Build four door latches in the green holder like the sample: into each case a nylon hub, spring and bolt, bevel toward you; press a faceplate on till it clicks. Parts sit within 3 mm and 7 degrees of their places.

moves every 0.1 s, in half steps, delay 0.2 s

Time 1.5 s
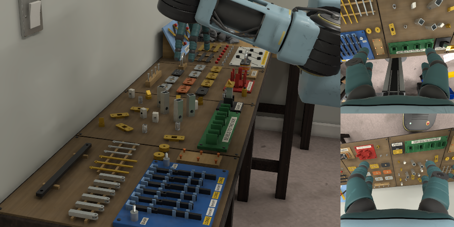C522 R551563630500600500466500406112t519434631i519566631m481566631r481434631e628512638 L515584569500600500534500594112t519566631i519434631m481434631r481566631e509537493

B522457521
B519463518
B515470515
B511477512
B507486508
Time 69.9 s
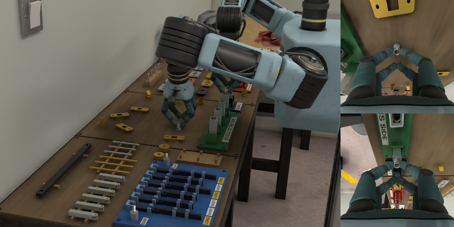C522 R547622608506597522403500526008t518488631i519512632m481506629r481494629e564564669 L510640582505597522403500526008t519511631i519487631m481494628r481505628e508563497

Rt500498500i500502500m500502500r500498500 L509462492
Rt500496500i500504500m500504500r500496500 L522446477
R500492500500498500500t501493500i500507499m500508500r500492500 L541436455
R498480503500496500500m500509501r500491501 L557428437
R490472517500486500500t501497500i500504499m500509501 L569426424
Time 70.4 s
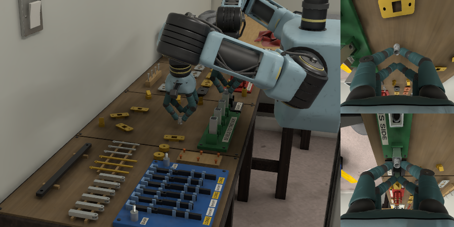C522 R546622608506597522403500525016t518483631i519516632m481509629r481490629e564564669 L513632579505597522403499525008t519511631i519487631m481494628r481505628e510559493

R475470536500474500500i500501500m500506502r500495502 L576428417
R460482560500460500500i500501500m500505501r500496501 L575440419e542478419
R447500578500448500500 L567454427
R440520587502440501500r500497500 L553472442
R438534591502438501500e555538536 L539492457
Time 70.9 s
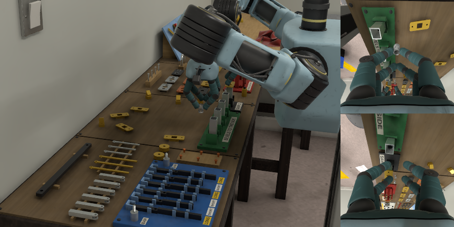C522 R540618617501598521400500505024t519480631i519520631m481519631r481482631e571566675 L528618563504597523403499525008t519511631i519487631m481494628r481505628e518554475

R444544583502442501500e550534530 L527504473
R454548568502452501500 L516508485
R467546551503464502500 L508508493
R479540532503476502500
R488530516502486501500
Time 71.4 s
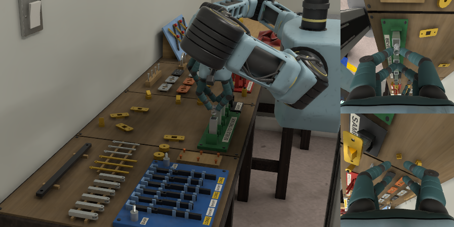C522 R529627633493598520406500467024t519480631i519521631m481520631r481480631e581574681 L533618557505597522403499526008t519511631i519487631m481494628r481505628e521554470

R495520506
R499512502
hold
hold
hold
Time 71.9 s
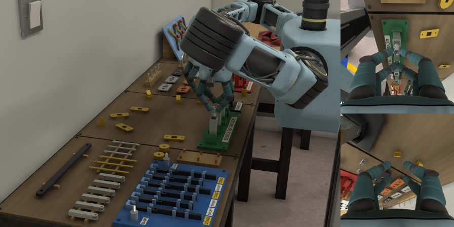C522 R527631635491598520408500461024t519480631i519521631m481520631r481480631e582576682 L533618557505597522403500526008t519511631i519487631m481494628r481505628e521555470

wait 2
R502514497 L501504498
R502528497 L501508498
R502536497 L501510498
R501536498t500505500i500495500m500496500r500504500 L503510500
R503530500 L503508500
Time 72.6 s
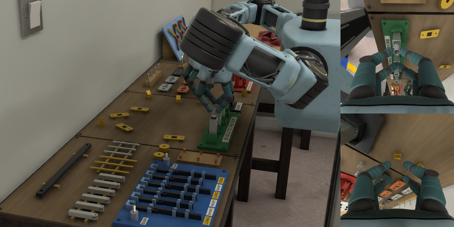C522 R527634635491597521408500461024t519480631i519521631m481520631r481480631e581577682 L533619557505597522403500526008t519511631i519487631m481494628r481505628e521555470

R503522500i500495500m500496500r500504500 L503508500
R503512500t500505500i500495500m500496500r500504500 L501512498
Rt500505500i500495500m500496500r500504500 L501514498
Ri500495500m500496500r500504500 L501512498
R501500498t500499500i500500499m500496501r500504501
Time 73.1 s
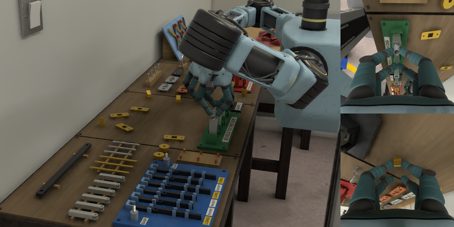C522 R527640635491597521408500461012t519487631i519515631m481514631r481485631e581579682 L533622557505597522403500526008t519511631i519487631m481494628r481505628e520556470

Rt500502499i500497499m500499500r500501500
Rt500506497i500490496m500494497r500506497
Rt500511496i500484494m500488494r500512494
Rt500513494i500481491m500485492r500515492
R502492497500502500500t500512495r500511495 Lt500494498i500509497m500505498r500495498
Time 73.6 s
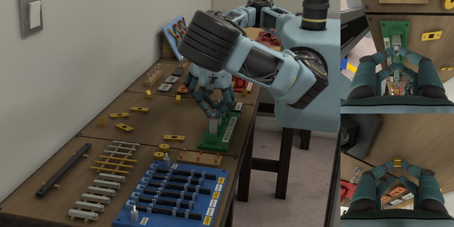C522 R527640635491597520408500461009t519488631i519513631m481508629r481492629e581579682 L533623557505597522403500526008t519511631i519487631m481494628r481505628e520556471

R503480490500506500500t500512495m500491496 Lt500501500i500501500m500501500r500501500
R505466476500518500500 Lt500502500i500498500m500498500r500502500
R507456458500534500500 Lt500504500i500496500m500496500r500504500
R509452437500552500500 L502494494500506500500t500506500i500494500m500493501r500507501
R512450417500568500500e423462455 L500484487500516500500t500506500i500494500m500492502r500509502
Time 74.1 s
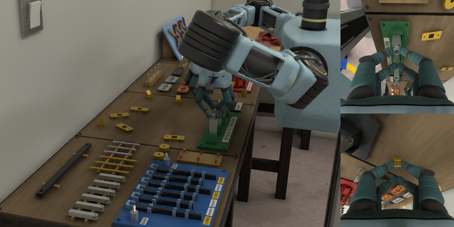C522 R527636633493598521406500467008t519489630i519513631m481506628r481494628e580578681 L533623557505597522403500526012t519513631i519485631m481492629r481507629e520556471

R516452405500578500500 L496474475500530500500t500504500i500498500m500492502r500509502
R516456398500584500500 L493464460500548500500
R517460393500584500500 L488458446500566500500t500506500i500495500m500490501r500510501
R517464390500586500500 L485454434500582500500
R518466389500586500500e436468425 L483454425500592500500e527526453
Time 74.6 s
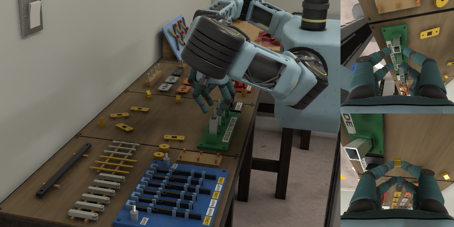C522 R530625613505597522403500524008t519489630i519513631m481505628r481494628e561569669 L532617551511597520413500549024t519520631i519480631m481482631r481518631e522559464

R516468388500586500500e445464424 L481454421500598500500m500496500
R516472388500586500500 L481454418500600500500r500502500
R515474386497588500500 L479456417498600499500
R513478385497588500500 L476460418497600500500
R510478386497588500500 L474464418497600500500
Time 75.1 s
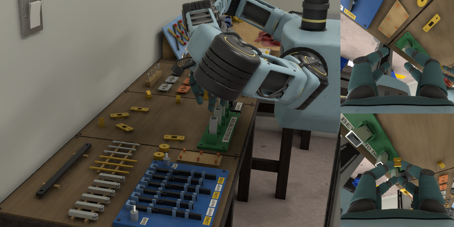C522 R534619589517597515436499577008t519489630i519513631m481505628r481494628e549563652 L527607534521597509465499594034t519525631i519475631m481475631r481525631e528565455

R509482384497588500500 L473472423497594500500
R510484383497588500500 L477482430497582500500
R507490390499582502500e485476429 L481492446497564500500
R506496405499572502500e491478438 L486500462497548500500
R503502425497556500500e494484451 L492506477499530502500
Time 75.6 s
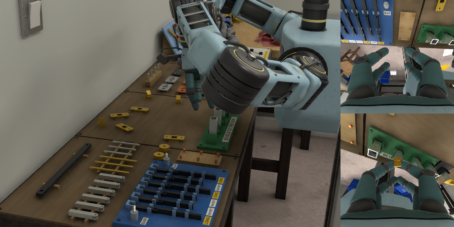C522 R536615564523597502495499600008t519489630i519513631m481505628r481494628e543558636 L522602518522597494529499596034t519525631i519475631m481475631r481525631e531569451

R502508447497542500500 L497508490499516502500
R501510468497526500500 L500508497
R502510484499514502500 L502504501500502500500
R502508494499506502500
hold
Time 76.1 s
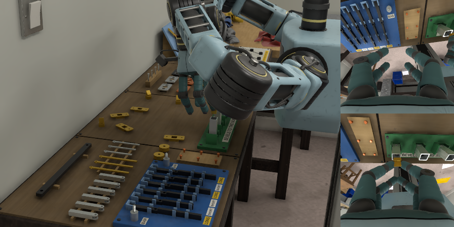C522 R536617552522597495524499597008t519489630i519513631m481505628r481494628e542556629 L520604515521597491542500591034t519525631i519475631m481475631r481525631e532570450

hold
hold
hold
R502498501
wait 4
R503500502 L503498502
hold
hold
hold
R502504504
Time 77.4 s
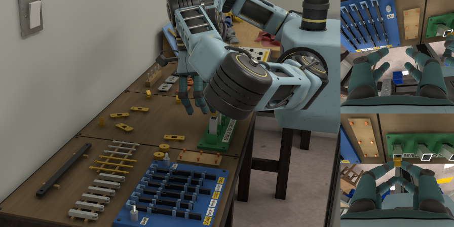C522 R536617552522597495525500597008t519489630i519513631m481505628r481494628e542556628 L521603515521597491542499591034t519525631i519475631m481475631r481525631e532570450

R501508506
R501510506
R502510504
R503508502
R502510501
R502514501
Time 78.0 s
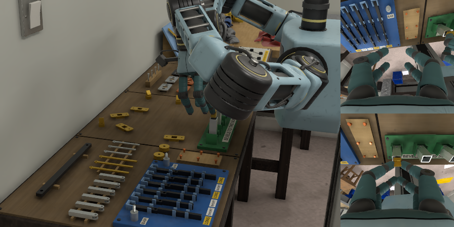C522 R536619552522597495525500597008t519489630i519513631m481505628r481494628e542556629 L521603515521597491542499591034t519525631i519475631m481475631r481525631e532570450

R502520501500498500500
hold
R503516502
R503510502
hold
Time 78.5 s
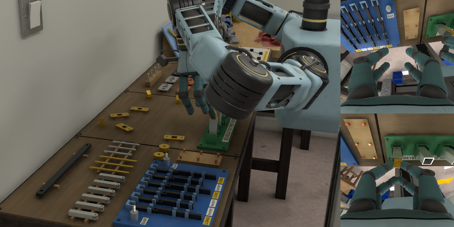C522 R536622552521598495524499597008t519488631i519512630m481505628r481494628e541558629 L521604515521597491542499591034t519525631i519475631m481475631r481525631e532570450

hold
Rt500509497i500487495m500493497r500507497 L497496510500490500500t500495500i500505500m500505500r500495500
Rt500503499i500495499m500498499r500502499 L490496520498476499500
Rt500499500i500501500m500501500r500499500 L478500533498458499500t500495500i500505500r500495500e484484518
R502496501t500497500i500503500m500503500r500497500 L469504545498444499500i500504499r500497499
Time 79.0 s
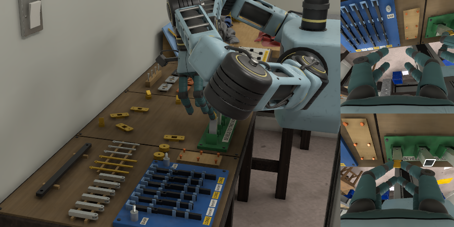C522 R536623552522597495524500597009t519488631i519513630m481506628r481494628e541558629 L520603515521597492541499591033t519524631i519475631m481475631r481525631e531570450

R502482501t500495500i500505499m500505500r500495500 L458508556500428497500t500494498i500509497m500509497r500491497
R502464501t500494500i500506500m500508502r500492502 L452512564500416497500t500499500i500501500m500501500r500499500
R502440501i500503500m500509502r500492502 L446514569501408498500t500501501
R498426509500502500500i500502500m500509502r500492502 L442516571501404498500t500503501
R482440541500510500500i500501500r500494501 L440518570501404498500e477488530
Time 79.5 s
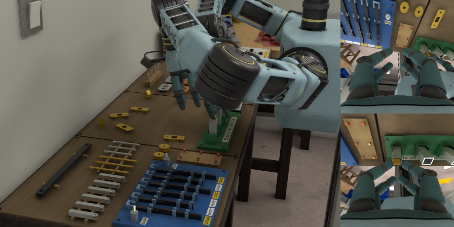C522 R536619552522597495524500597020t519482631i519518631m481512629r481488629e542556629 L512605527525597502492500600017t519517630i519483630m481483630r481517630e525567457

R461468579500518500500m500504501r500496501 L437518571501404498500e479486532
R447494608500524500500 L437520571503404500500e480488530
R442510619500526500500 L435520571503404500500e480492530
R439516619500528500500m500501500 L435520567504404501500e482490531
R439518619500528500500r500499500 L435520564504404501500
